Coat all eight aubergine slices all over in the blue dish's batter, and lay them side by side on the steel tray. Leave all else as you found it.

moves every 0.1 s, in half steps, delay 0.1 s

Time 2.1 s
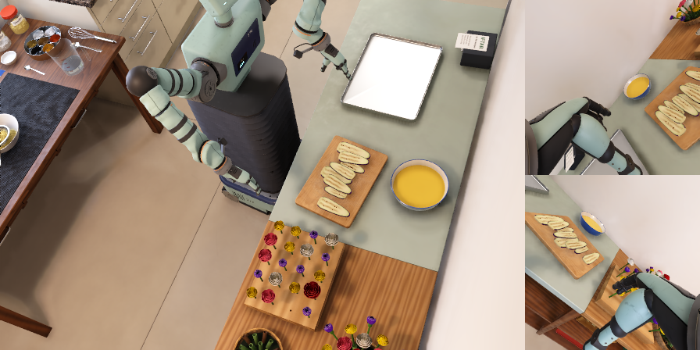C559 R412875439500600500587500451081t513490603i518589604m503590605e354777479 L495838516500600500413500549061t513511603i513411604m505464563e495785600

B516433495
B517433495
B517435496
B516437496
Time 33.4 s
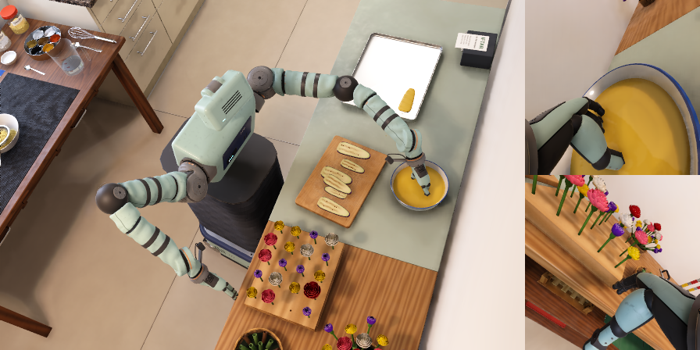C559 R389907369496600503585505448081t513490603i518589604m503590605e327812411 L560919452500600499452501588019t514483591i514440592m505463555e503865530

L497494503
L499494502
L499494502
L497494503
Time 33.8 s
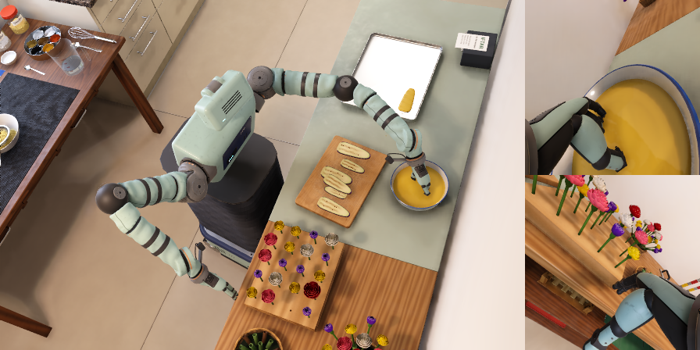C559 R389907369496600503585505448081t513490603i518589604m503590605e327812411 L560918452500600499452501588019t514483591i514440592m505463555e503865530

L497492503
hold
L497494503
L497494503
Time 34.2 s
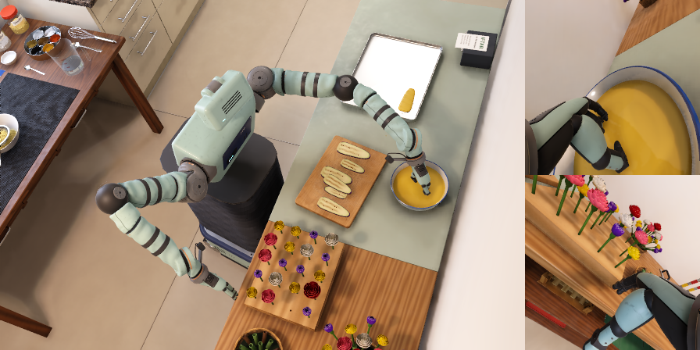C559 R389907369496600503585505448081t513490603i518589604m503590605e327812411 L560918452500600499452501588019t514483591i514440592m505463555e503864530

L497494503
L499494502
L499494502
L497494503
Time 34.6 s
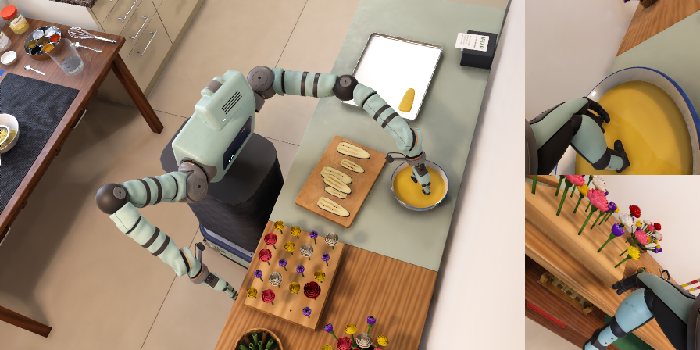C559 R389907369496600503585505448081t513490603i518589604m503590605e327812411 L560917452500600499452501588019t514483591i514440592m505463555e503864530

L497494503
L497492503
hold
L497494503
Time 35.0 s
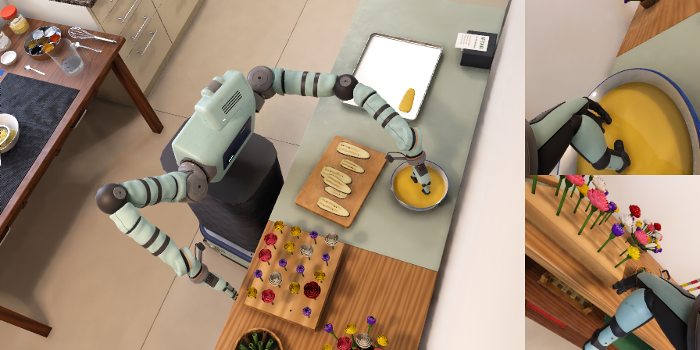C559 R389907369496600503585505448081t513490603i518589604m503590605e327812411 L560916452500600499452501588019t514483591i514440592m505463555e503864530

L497494503
L497494503
L499494502
L499492502
